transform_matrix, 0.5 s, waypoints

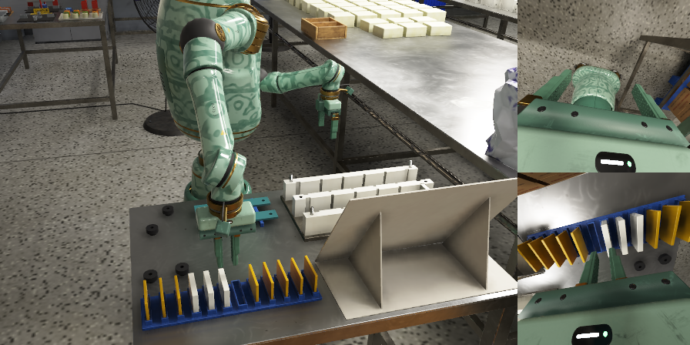R -102 -734 907, 1 0 -100, -100 1 -1, 20. L 411 13 836, 0 0 -100, 0 -100 0, 110. Base. Camera -242 -1538 1545, 22 85 -47, 97 -25 1
right matrix: -0.007 -1.000 0.006 -0.102 -1.000 0.007 -0.004 -0.734 0.004 -0.006 -1.000 0.907; gripper: 0.020
left matrix: 1.000 0.001 -0.001 0.411 0.001 -1.000 0.000 0.013 -0.001 0.000 -1.000 0.836; gripper: 0.110
base: 0.000 0.000 0.000

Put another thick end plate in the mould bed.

right matrix: -0.005 -1.000 0.001 -0.112 -1.000 0.005 -0.008 -0.740 0.008 -0.001 -1.000 0.888; gripper: 0.019
left matrix: 1.000 0.001 -0.001 0.412 0.001 -1.000 0.000 0.013 -0.001 0.000 -1.000 0.836
